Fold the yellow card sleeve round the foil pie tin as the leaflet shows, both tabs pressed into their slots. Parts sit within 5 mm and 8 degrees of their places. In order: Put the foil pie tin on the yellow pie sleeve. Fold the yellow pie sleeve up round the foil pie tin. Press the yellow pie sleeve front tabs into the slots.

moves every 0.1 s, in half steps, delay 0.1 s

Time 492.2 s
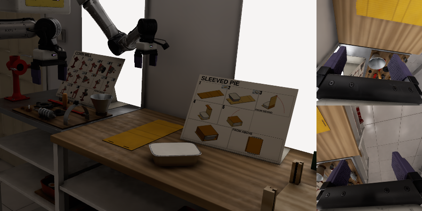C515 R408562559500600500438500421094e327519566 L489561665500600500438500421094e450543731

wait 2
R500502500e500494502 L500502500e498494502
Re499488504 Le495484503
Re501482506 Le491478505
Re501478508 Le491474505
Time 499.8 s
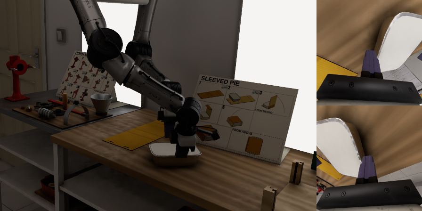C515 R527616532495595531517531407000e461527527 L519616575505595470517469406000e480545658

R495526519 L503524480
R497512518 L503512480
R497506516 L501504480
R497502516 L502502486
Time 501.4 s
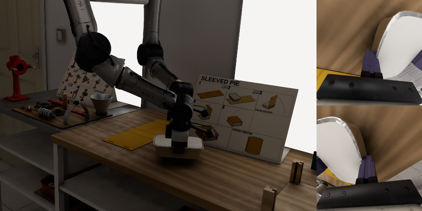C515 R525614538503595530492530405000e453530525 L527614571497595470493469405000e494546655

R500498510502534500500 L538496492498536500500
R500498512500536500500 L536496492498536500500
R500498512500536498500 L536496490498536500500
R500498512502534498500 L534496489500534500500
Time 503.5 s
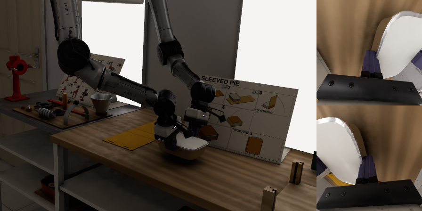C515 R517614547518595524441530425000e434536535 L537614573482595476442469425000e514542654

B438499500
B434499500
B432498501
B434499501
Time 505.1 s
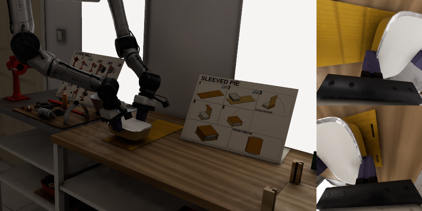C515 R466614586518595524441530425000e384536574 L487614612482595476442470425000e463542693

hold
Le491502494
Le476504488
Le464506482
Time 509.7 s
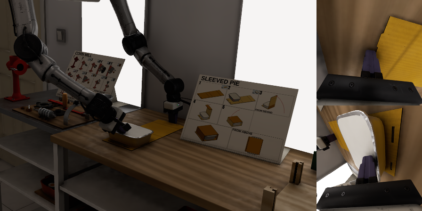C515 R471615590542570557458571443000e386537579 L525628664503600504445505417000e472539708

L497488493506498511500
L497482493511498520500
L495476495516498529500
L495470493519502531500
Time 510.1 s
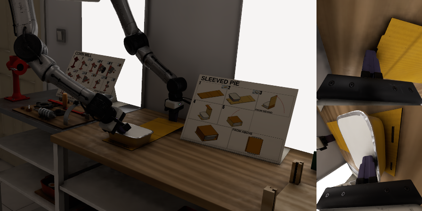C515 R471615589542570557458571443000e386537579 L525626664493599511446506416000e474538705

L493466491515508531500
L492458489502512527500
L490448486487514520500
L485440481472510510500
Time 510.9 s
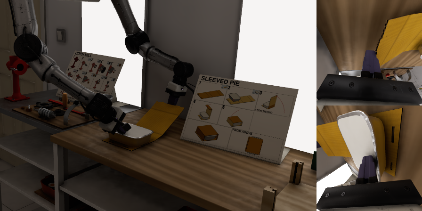C515 R471615589542571557458571443000e386537579 L521604657474597496438480424000e475538711

L456432444465486500540
L451438437467488503540
L453444438473490506540
L454452436479494507540
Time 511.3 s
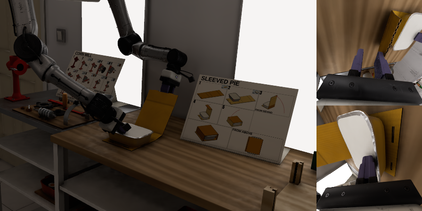C515 R471615589542571557458571443000e386537579 L513590646476592471445462426032e466541716

L452464435485498508540
L455490440489500506540
L460520447493500505539
L472558463495500503500
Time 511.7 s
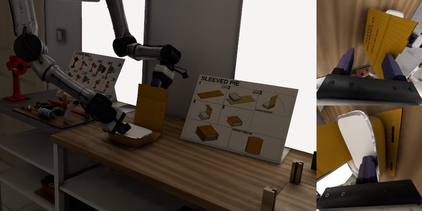C515 R471615589542571557458571443000e386537579 L503585633472588461448452429068e460543711

L481586477497500504500
L491600491497500504500
L495604495495500503500
L500602502
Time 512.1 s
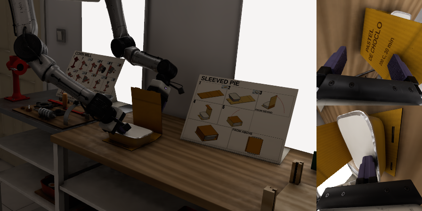C515 R471615589542571557458571443000e386537579 L500600629470586459449449430094e458544705

L500592500498500500500
L488556484491500507500
L472518463482500513500
L460498449475500518500
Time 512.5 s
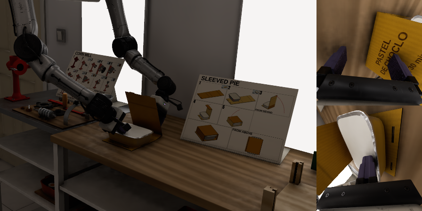C515 R471615589542571557458571443000e386537579 L498618626466582453452442434094e461543698

L458494447475500518500
L463490451484500512500
L470486459
L475478466
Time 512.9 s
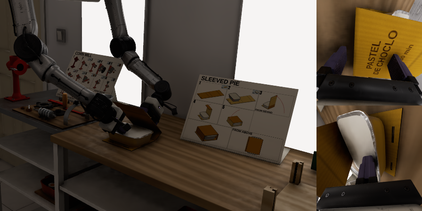C515 R471615589542571557458571443000e386537579 L491617617458571443459429443094e459543691

L473472465
L470470461502500498500
L468478458
L475486466
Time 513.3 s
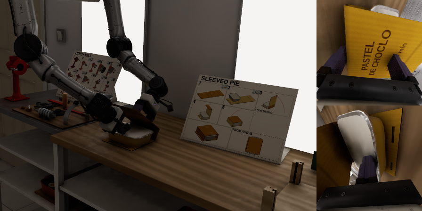C515 R471615589542571557458571443000e386537579 L486611610459572443458430442094e455543690

L482494475
L490498486
hold
L498500498500500500500
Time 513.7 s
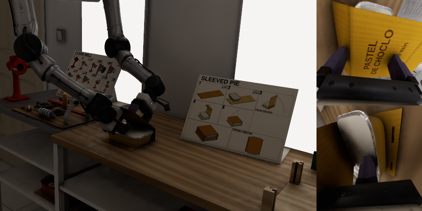C515 R471615589542571557458571443000e386537579 L483610605459572444458431442094e453543688

hold
hold
L505500507500500500500
L510500514502500498460
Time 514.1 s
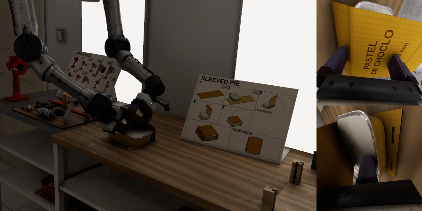C515 R471615589542571557458571443000e386537579 L483610605459572444457431441094e453543688

R499500504 L512502516502500498460
R498496500 L510504514503500496460
R486490484498500502500 L508508511505500497500
R472488463496500501500 L507512509509500495460
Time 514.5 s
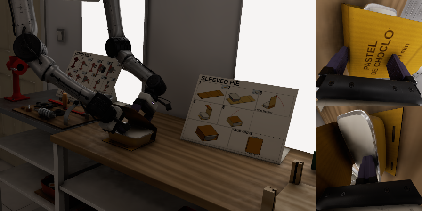C515 R471615589542571557458571443000e385537579 L485610608461574445456433440088e453543689

R455492440493500505500 L505514505511500492461
R447496429491500509500 L503514505514500490500
R445496424486500510500e459484451 L505514507516500486500
R449492427482500513500e459482451 L505514507518500487500
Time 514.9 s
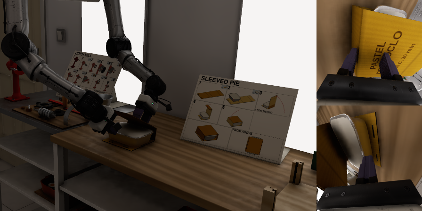C515 R461613576539576553455565439000e378536573 L486613610465581452453441435048e454543689

R459480441482500513500 L505512505519500485500
R472470463484500512500 L503512505521500485500
R491466491486500510500 L500508500521500485500
R509468509489500508500 L497506495521500485500
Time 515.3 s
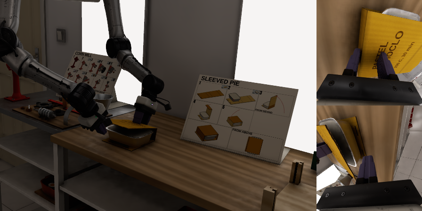C515 R454609566532585542450553431000e369532564 L487615611474590465447456427040e454543689

R523486530493498507500 L495506493521500485500
R528508537495500505500 L493506493521500485500
R524534536495500505500 L493504493516500488500
R516550525493500505500 L495502493509500493500
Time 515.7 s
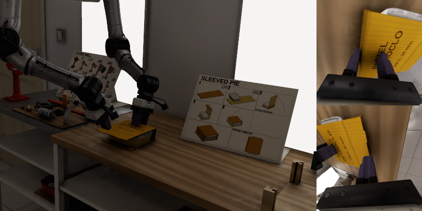C515 R458606571528588538448547429000e371532564 L486616610483596477444471423040e453543685

R510556514493500503500
R505554507495500503500 L498502498
R503548505
R507540509
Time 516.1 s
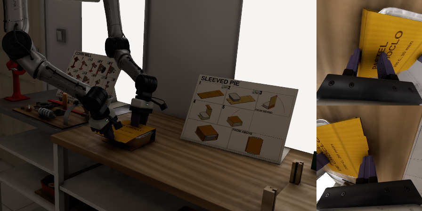C515 R460619575525591534446542427000e379534570 L485616609486597480443476422040e453543683

R508534513498500502500
R512526516496500501500
R512516516496500501500 L500502502
R513508518495500503500 L501502504497500504500
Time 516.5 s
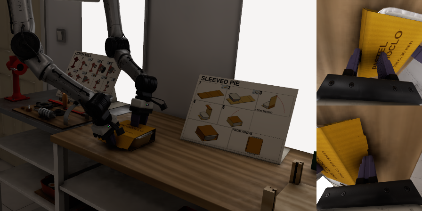C515 R462625577524591533446541426000e385535574 L485616609486597480443476422040e453542683

R513498518 L503502507486500512500
R513492518498500502500 L505500507475500518500
R513488518 L501498504468500521500
R513490518 L500498500470500521500
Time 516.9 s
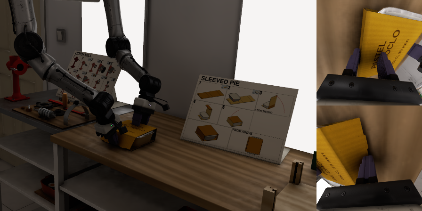C515 R464624579522593530445537425000e387535575 L486616610478593470445462425041e453543686

R513492518500500500500 L498500498479500515500
R512494516
R508496511
hold
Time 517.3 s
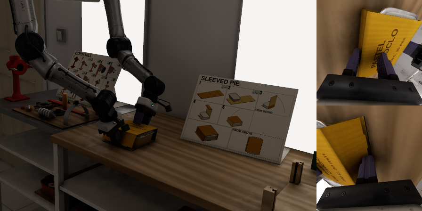C515 R465623582522593529445536425000e387536576 L487616611471587460449450430041e454543688

hold
hold
L493502493505500497500
R505498507 L493504493512500490500
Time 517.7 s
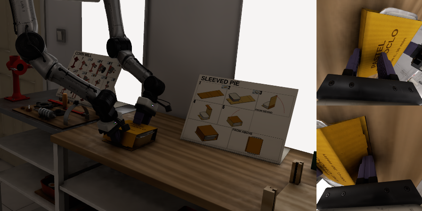C515 R466623582522593529445536425000e387536576 L487616611471587460449450430041e454543688

L493504493516500488500
L493504493516500488500
R502498502 L491504491514500490500
R502498500 L488504486509500493500
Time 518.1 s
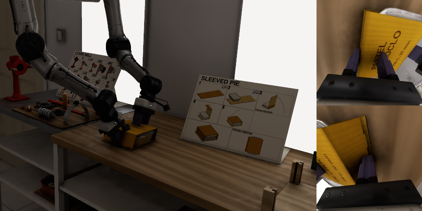C515 R466623582522593529445536425000e388536576 L487617610479593471445464424041e454543687

R498498498 L483504479
R498496498502500498500 L480504474
R498498498 L481506477
R500498498 L483508481
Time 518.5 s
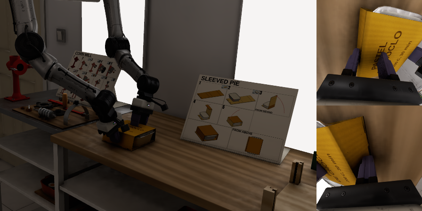C515 R465623581522593530445537425000e387535576 L485616608481595474444468423043e453543684

L488508486498500502506
R502498502
hold
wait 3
R505498507 L493508493491500507500
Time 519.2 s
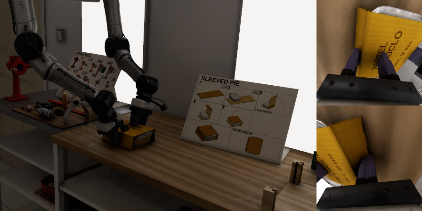C515 R465623581522593530445537425000e387536576 L484616607482595474444468423044e452543683

R507498509 L496506497486500512500
R512496516 L498506500486500510500
R513496518
R508498511 L493504495496500501510
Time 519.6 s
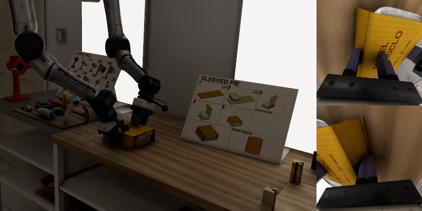C515 R465623582522593530445537425000e387536576 L485616608477592469446461425040e453543685

R503500505
R500502500
R500502500
R496502497 L497504495500500502490
